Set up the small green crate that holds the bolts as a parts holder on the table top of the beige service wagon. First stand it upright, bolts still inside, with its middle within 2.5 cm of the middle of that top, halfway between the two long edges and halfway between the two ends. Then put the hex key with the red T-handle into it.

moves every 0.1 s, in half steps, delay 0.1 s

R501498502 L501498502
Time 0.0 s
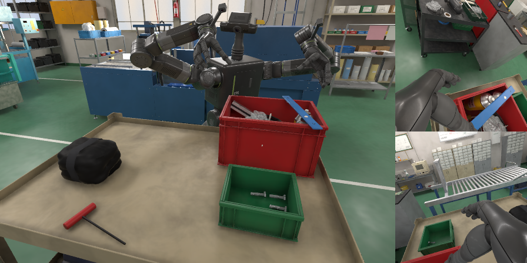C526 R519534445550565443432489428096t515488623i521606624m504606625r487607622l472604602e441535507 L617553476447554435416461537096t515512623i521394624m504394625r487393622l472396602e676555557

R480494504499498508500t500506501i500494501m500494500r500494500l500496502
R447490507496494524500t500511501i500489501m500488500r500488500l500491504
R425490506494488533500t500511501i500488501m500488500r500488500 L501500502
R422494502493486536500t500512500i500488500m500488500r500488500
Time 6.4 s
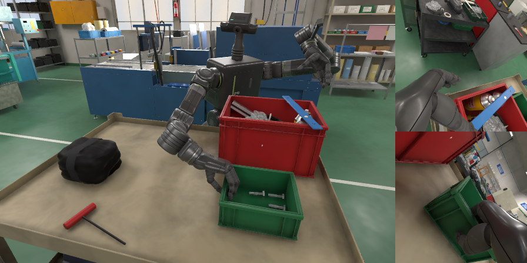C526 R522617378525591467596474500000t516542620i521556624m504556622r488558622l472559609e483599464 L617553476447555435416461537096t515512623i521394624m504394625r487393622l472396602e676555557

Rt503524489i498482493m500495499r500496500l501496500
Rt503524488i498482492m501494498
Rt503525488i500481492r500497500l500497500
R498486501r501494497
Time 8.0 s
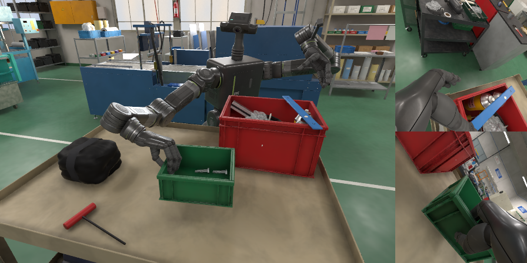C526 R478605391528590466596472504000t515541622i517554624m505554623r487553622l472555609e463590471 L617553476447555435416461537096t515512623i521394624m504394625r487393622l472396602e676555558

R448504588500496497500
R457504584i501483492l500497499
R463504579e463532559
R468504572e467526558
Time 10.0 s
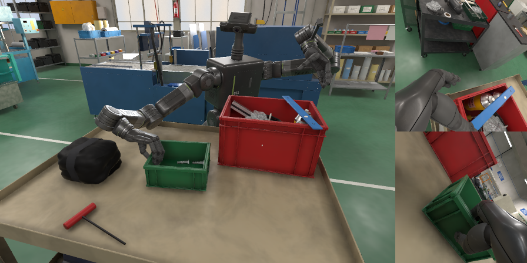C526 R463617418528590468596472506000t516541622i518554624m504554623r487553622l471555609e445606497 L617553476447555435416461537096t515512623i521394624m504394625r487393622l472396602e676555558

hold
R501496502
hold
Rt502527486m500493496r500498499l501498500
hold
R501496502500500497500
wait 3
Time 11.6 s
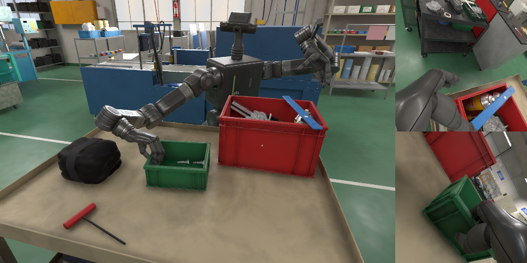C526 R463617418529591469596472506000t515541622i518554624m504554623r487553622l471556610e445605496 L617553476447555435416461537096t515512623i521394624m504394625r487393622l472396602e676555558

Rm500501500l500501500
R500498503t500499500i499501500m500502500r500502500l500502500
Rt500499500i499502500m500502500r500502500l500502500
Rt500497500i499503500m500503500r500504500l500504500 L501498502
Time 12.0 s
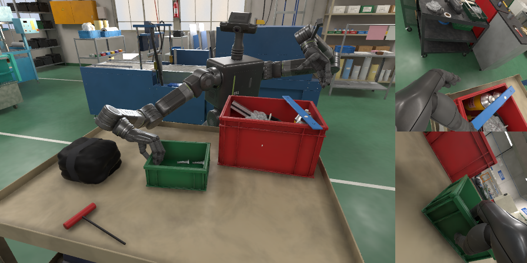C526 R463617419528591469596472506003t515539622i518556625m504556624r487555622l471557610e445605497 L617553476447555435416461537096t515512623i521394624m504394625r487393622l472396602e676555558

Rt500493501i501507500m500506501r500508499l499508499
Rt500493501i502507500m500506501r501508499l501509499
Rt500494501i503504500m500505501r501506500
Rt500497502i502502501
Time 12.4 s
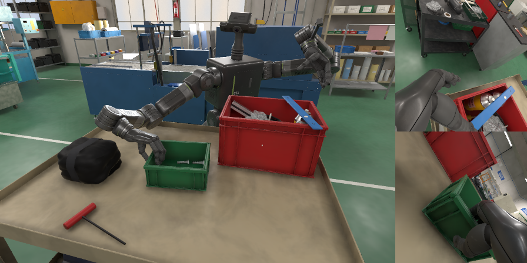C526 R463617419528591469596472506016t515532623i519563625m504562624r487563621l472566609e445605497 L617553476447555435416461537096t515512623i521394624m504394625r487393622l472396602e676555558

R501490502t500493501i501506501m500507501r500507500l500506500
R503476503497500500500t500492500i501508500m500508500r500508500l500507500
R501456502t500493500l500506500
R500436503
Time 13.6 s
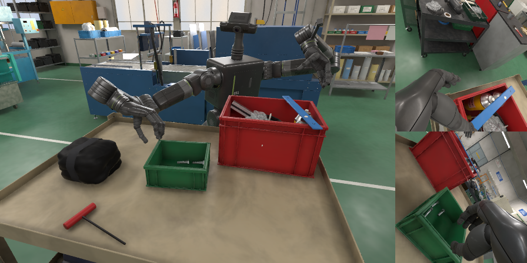C526 R463592419529590468596472506035t515522624i521572625m504572625r488572622l473574609e443593492 L617553476447555435416461537096t515512623i521394624m504394625r487393622l472396602e676555558

hold
Rt501499500i500502501m500499500
Rt500491501i498511502m501490494r500494497l500498500
Rt500479501i497521501m501478478r501477484l503483495
Rt500472499i495528498m502475460r502469464l506467478
Rt500476498i496522497m502485460r502478456l506469460
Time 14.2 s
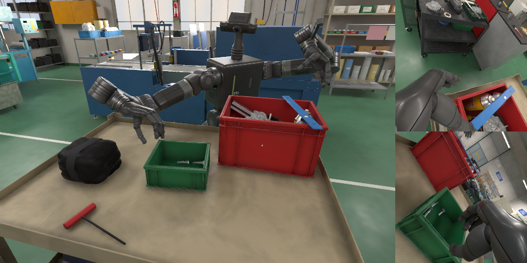C526 R463592419529590468596472506045t515512626i519584627m504559616r488562616l474569608e443593492 L617553476447555435416461537096t515512623i521394624m504394625r487393622l472396602e676555558

Rm502494478r501491467l502484459
Rm500499490
Rm500500496l500501490
Rr500500498l500501497
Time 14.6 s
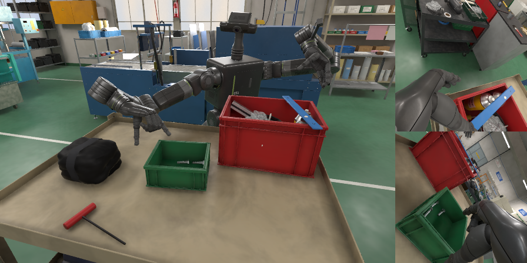C526 R463592419529590468596472506070t515489623i515604624m506543578r490539571l479538563e443593492 L617553476447555435416461537096t515512623i521394624m504394625r487393622l472396602e676555558

Rr500500498
R500496497t500506501i499498501r500501496
R497486474499508508500t500512501i499492501
R493476447499518518500t500515501i500488501
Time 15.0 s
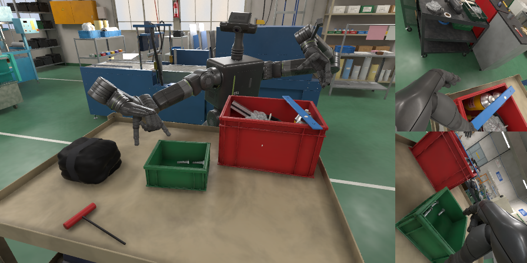C526 R463592418528590468596472506066t515492624i515603625m506544575r490540567l478539560e443592492 L617553476447555435416461537096t515512623i521394624m504394625r487393622l472396602e676555558

R483478431498526523500t500512500i500487500
R473490429495530522500t500512500i500489500
R462502431492534522500t500513500i500488500
R456510433491534520500t500513500i500488500
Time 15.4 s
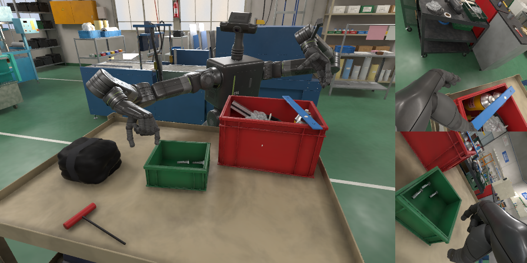C526 R458590404508593463598487488041t515509624i515586625m506544575r490540566l478539560e441577491 L617553476447555435416461537096t515512623i521394624m504394625r487393622l472396602e676555558

R453518435489534519500t500511500i500488500
R450522438488534520500t500501500i500496500e506452498
R447528438488534520500t501506499i501491499m500500498r500500499l501500499e513470487
R445532439487534519500t500499500i500498500m500500499r501500500l501500500e516472482
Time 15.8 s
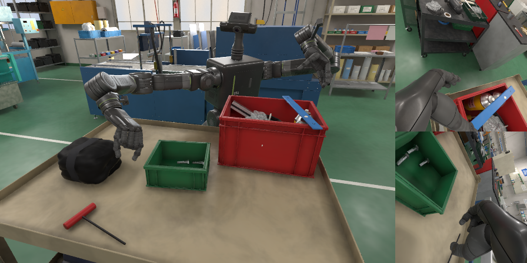C526 R447594391486590458594499466025t515519624i515575625m506544575r490540566l478539560e441564491 L617553476447555435416461537096t515512623i521394624m504394625r487393622l472396602e676555558

R445536442485534517500t500503500i500496500
R443538443485534517500t500506499i500493499
R443538446485534517500t502521495i503479494m500500498r499500497l500500498
R444538447485532517500t500500501i499500500m500500501r499500500l499500500
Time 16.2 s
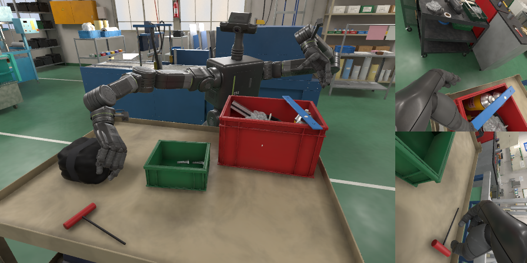C526 R434602378465583456583506444015t515525624i516566625m506543573r491540566l479539560e445559487 L617553476447555435416461537096t515512623i521394624m504394625r487393622l472396602e676555558

R452534457489528514500t500495502i499508502l500500501
R460528463490522510500l500500501
R478514479492514506500
R491506495t500499500
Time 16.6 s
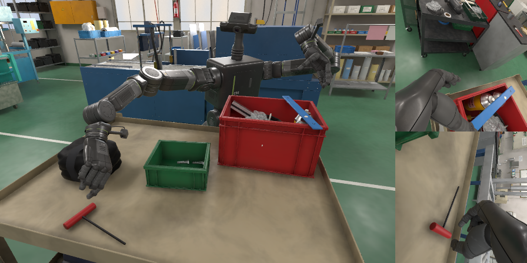C526 R424608369451576458571508430017t515525625i515569625m506543574r490540566l478539560e452559479 L617553476447555435416461537096t515512623i521394624m504394625r487393622l472396602e676555558

R500498503
hold
hold
R503520503
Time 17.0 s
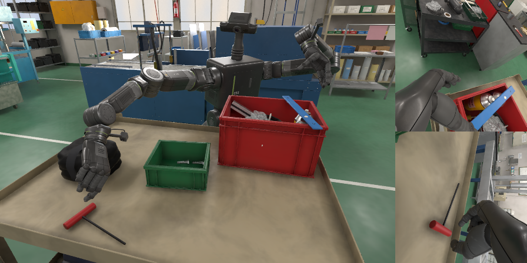C526 R423609369449575458570508429018t515524625i515570625m506543574r490540566l478539560e453560478 L617553476447555435416461537096t515512623i521394624m504394625r487393622l472396602e676555558

R503544503
R503560503
R503554500
R504544502500498500500
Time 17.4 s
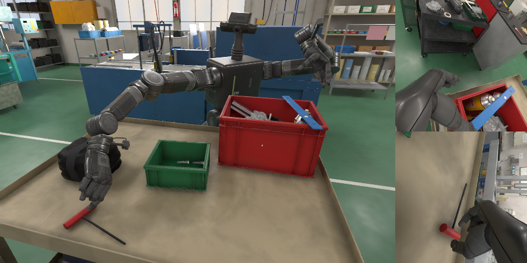C526 R424618369449575458570508429018t515524625i515570625m506543574r490540566l478539560e453563477 L617553476447555435416461537096t515512623i521394624m504394625r487393622l472396602e676555558

R504532502
R503514503
hold
hold
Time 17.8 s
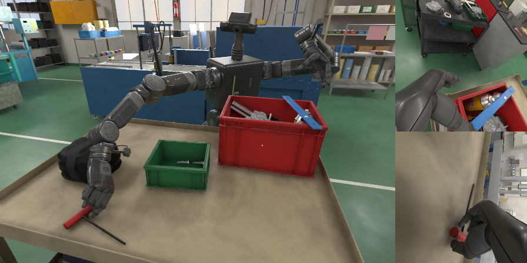C526 R424623368450575457571508430017t515524625i515569625m506543574r490540566l478539560e454567475 L617553476447555435416461537096t515512623i521394624m504394625r487393622l472396602e676555558

R501502504t500504500i500498500
Rt499506500i500495500
Rt499506500
Rt500506500i501495500
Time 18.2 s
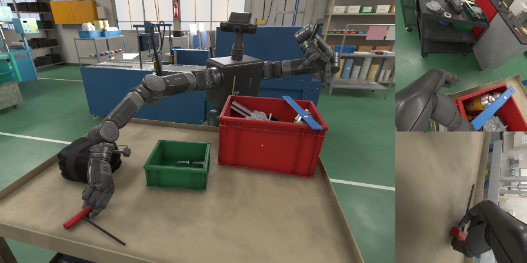C526 R424623368450575457571507430013t515528625i514568626m506543574r490540566l478539560e454567475 L617553476447555435416461537096t515512623i521394624m504394625r487393622l472396602e676555557

Rt500506500i501494500
Rt500506500i501493500
Rt500506500i501492500
Rt500504498i501493498
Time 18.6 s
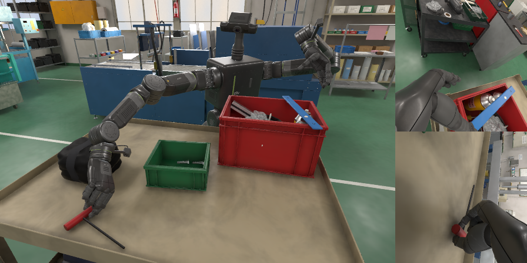C526 R425623368450575457571507430006t515534625i515566627m506543574r490540566l478539560e454567475 L617553476447555435416461537096t515512623i521394624m504394625r487393622l472396602e676555557

Rt501510496i502487496m500500498r500500498l501500498
Rt502516493i503481493m500500497r500500497
Rt502518494i503481494m500500497l501500497
Rm500500497r500500497
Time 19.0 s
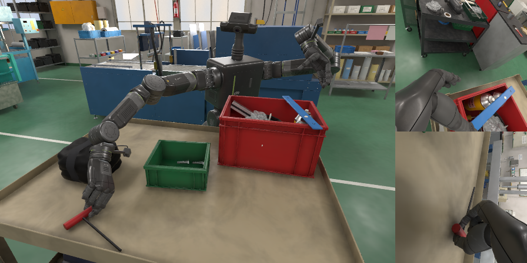C526 R424623368450575457571507430004t515535624i515564626m506544572r490540564l479539558e454567475 L617553476447555435416461537096t515512623i521394624m504394625r487393622l472396602e676555557

Ri503481494m500500497r500500497l501500497
Rt501516494m500500497r500500497
Rm500500497r500500497l500500498
Rm500500497r500501497l500500498
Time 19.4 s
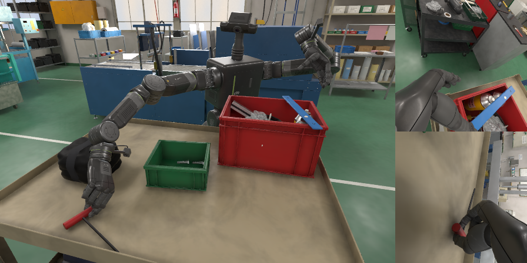C526 R424623368450575457571507430004t516536624i515565626m506544569r490540560l479539555e454567475 L617553476447555435416461537096t515512623i521394624m504394625r487393622l472396602e676555557

R502486509504502502500
R506458513506502501500m500500497r500501498l500501498
R515428519507502499500t500513496i503483495m500500497r500501498
R524414527510504500500t500508498i502488497
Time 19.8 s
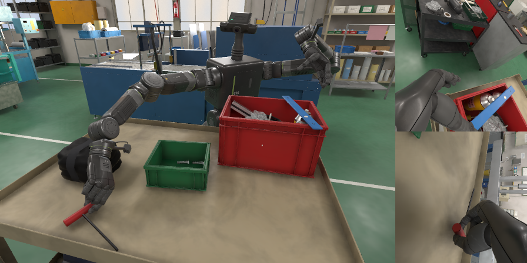C526 R425619369449576460570509429004t516536624i515564626m507544565r490541558l479540552e453564477 L616553476447555436416461537096t515512623i521394624m504394625r487393622l472396602e676555557

R533410535511506501500t500507498i502489497m500501498r500501499l500501499e475458536
R541412544513506500500t500510497i501488496r499501499e469474538
R547414552514506499500t501512496i502487496r499502499l500501499e469484538
R553422560517508499500t501514495i502485495e476480534
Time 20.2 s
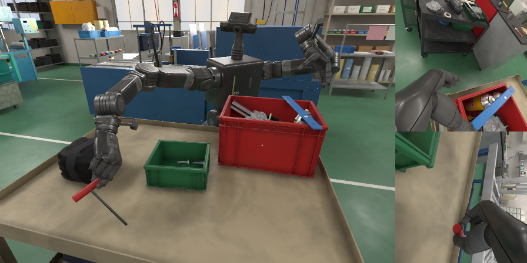C526 R432602377448579468568515428005t515534624i515564626m507545563r490542556l478541551e448556484 L617553476447555435416461537096t515512623i521394624m504394625r487393622l472396602e676555558

R561430566520510499500t501516495i503484495
R566440572520510499500t501517494i503482494
R570448574520508499500
R572460576519508498500
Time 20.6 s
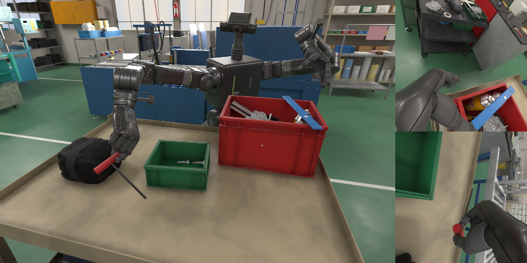C526 R444589390447583481563524426005t515535624i516564626m507545563r490543556l478542551e443552491 L617553476447555435416461537096t515512623i521394624m504394625r487393622l472396602e676555558

R573466577520508496500
R575474580522508498500
R577478579522508498500e504460517
R577484579522508498500
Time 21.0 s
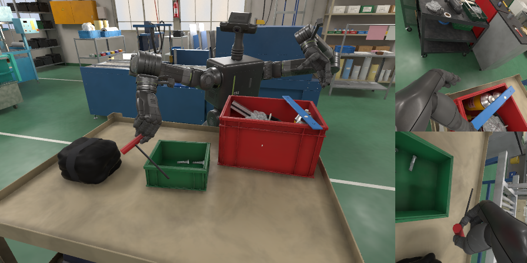C526 R459584406448585496559533427005t515535624i516564626m507545563r490543556l478542551e442547495 L617553476447555435416461537096t515512623i521394624m504394625r487393622l472396602e676555557

R576488578520508496500
R569494573519508498500
R562496563516506497500
R552496551513504497500
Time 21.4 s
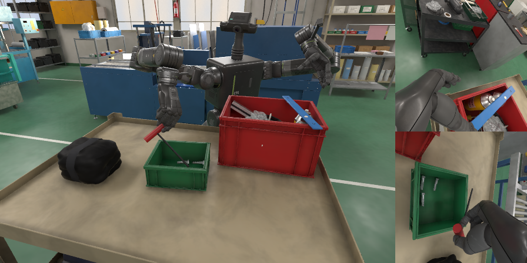C526 R473582421449585509555541428005t515535624i516564626m507545563r490543556l478542551e443540498 L617553476447555435416461537096t515512623i521394624m504394625r487393622l472396602e676555558

R541498541512504498500
R523498525t502515495i502484495
Rt503517494i503482494
R503496503
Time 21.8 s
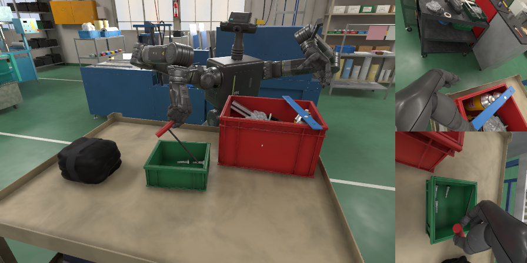C526 R479582429449585516554546429005t515535624i515564626m507545563r490543556l478542551e444537498 L617553476447555435416461537096t515512623i521394624m504394625r487393622l472396602e676555557

Rt502517494
hold
R504514499497500497500
R506542495495498494500
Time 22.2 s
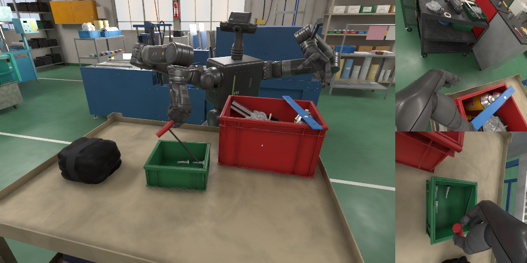C526 R479582428450585516554545429005t516535624i516564626m507545563r490543556l478542551e444537498 L617553476447555435416461537096t515512623i521394624m504394625r487393622l472396602e676555557

R503564495
R503568497e487534497
R503568500499500498500
R503566503t501514496i501484495
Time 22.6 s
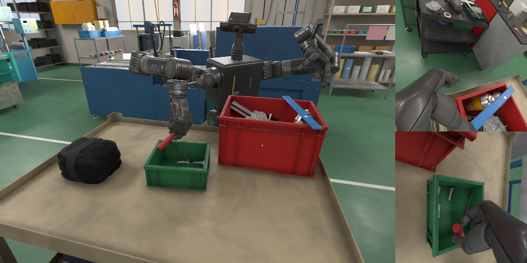C526 R480595427452587514556543429005t516535624i516564626m507545563r490543556l478542551e441544497 L617553476447555435416461537096t515512623i521394624m504394625r487393622l472396602e676555557

R500558503502500499500t501509498i500489497
R500554503506500498500t501507498i500491497
R497548503509500495500m500500501
R497540503511500494500r500500501l501500501
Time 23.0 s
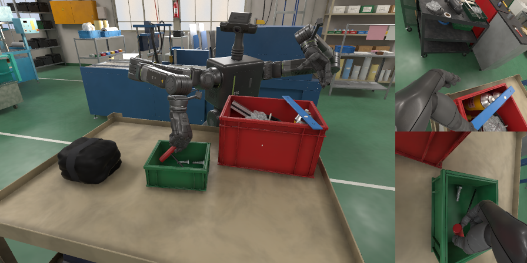C526 R480608428454587516557543430006t516534625i515564626m507545562r490543556l478542551e440551496 L617553476447555435416461537096t515512623i521394624m504394625r487393622l472396602e676555557

R497532503509500492500t500509497i501492498
R498528504509500492500
R497518503506500495500
R500508503
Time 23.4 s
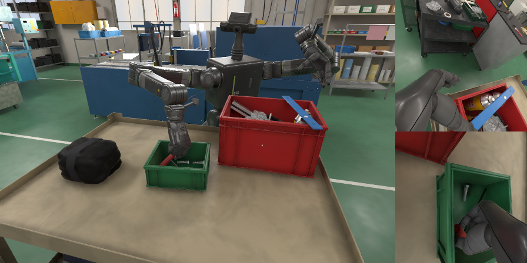C526 R479615428458588522559545433006t516534624i515563625m507545563r490543557l478542552e439555495 L617553476447555435416461537096t515512623i521394624m504394625r487393622l472396602e676555557

hold
hold
hold
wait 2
R500496500
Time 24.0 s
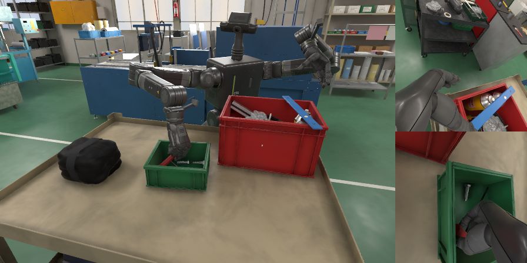C526 R479616428458588523559545433005t516534624i515563625m507545563r490543557l478542552e439556495 L617553476447555435416461537096t515512623i521394624m504394625r487393622l472396602e676555557

hold
hold
hold
R501500502
R501504502
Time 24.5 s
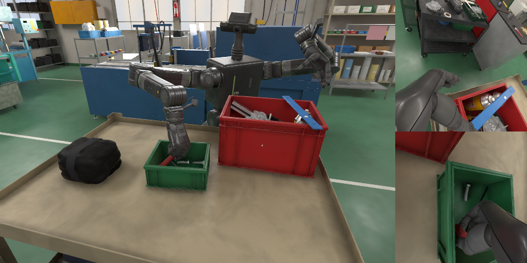C526 R479615428458588523559545433005t516534624i515563625m507545563r490543557l478542552e439556495 L617553476447555435416461537096t515512623i521394624m504394625r487393622l472396602e676555557

R501508502
R501510502
R501510502
R501510502
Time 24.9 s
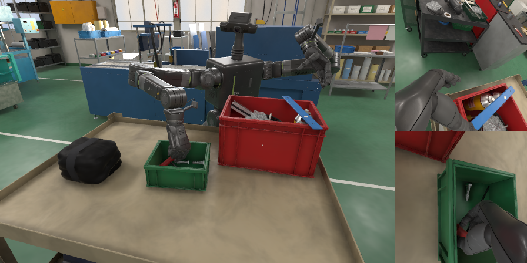C526 R479618428458588523559545433005t516534624i515563625m507545563r490543557l478542552e439556495 L617553476447555435416461537096t515512623i521394624m504394625r487393622l472396602e676555557

R501510502
R501510502
hold
hold
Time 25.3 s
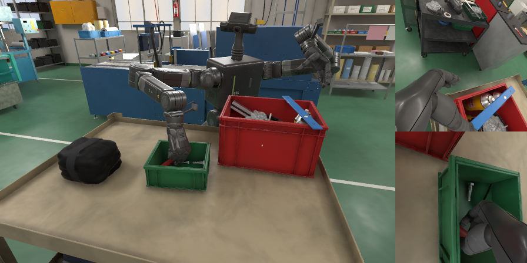C526 R479620428458588523559545433004t516535624i515563625m507545563r490543557l478542552e439557495 L617553476447555435416461537096t515512623i521394624m504394625r487393622l472396602e676555557

R501498502
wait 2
Rt500505499i501495499
Rt500502500i500499500
Rt500499500i500501500
Rt500499500i500501500
Rt500498500i500502500
Rt500497500i500503500
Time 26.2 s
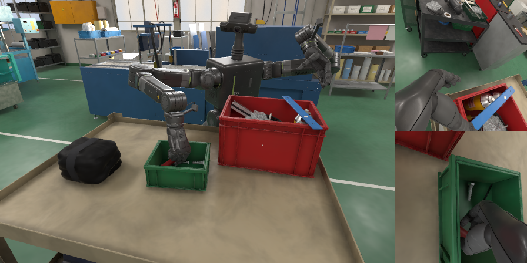C526 R479620428458588523559545433007t516533624i515564625m507545563r490543557l478542552e439557494 L617553476447555435416461537096t515512623i521394624m504394625r487393622l472396602e676555557

Rt500497500i500504500
Ri499504500
Ri499504500
Ri499504500
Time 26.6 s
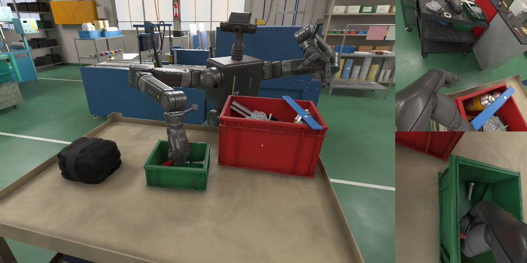C526 R479620428458588523559545433011t516530624i515567625m507545563r490543557l478542552e439557494 L617553476447555435416461537096t515512623i521394624m504394625r487393622l472396602e676555557

R501494502i500504500
R503472500
R503442497e503492497
R505410496t500497500i500498501m500499504r500498503l500498502e508482494
R504392499i500497500m500500506r500499503l501498503e510468497
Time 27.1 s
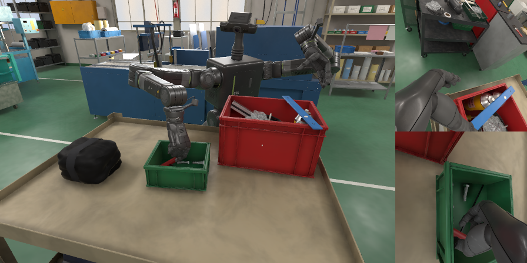C526 R479613427458588523559545433013t516530624i515570625m507545564r490543557l478542552e440556494 L617553476447555435416461537096t515512623i521394624m504394625r487393622l472396602e676555557

R506384511i500497500m500500506r501497504l501498504e509456505
R506386523t500495500i500501500r500497504l500499505
R506394533t500490500i500508500m500500502
R505412537t500486500i500513500m500500502r500500502
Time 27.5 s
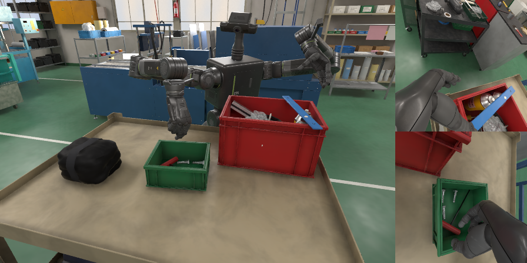C526 R480590430458588522559545433017t515525624i515569625m507544570r490539562l478539557e441548496 L617553476447555435416461537096t515512623i521394624m504394625r487393622l472396602e676555557

R504434530t500485500i500515500m500500502r500500502l501500502
R503454523m500499503r500501502
R502476512
Rr500501501
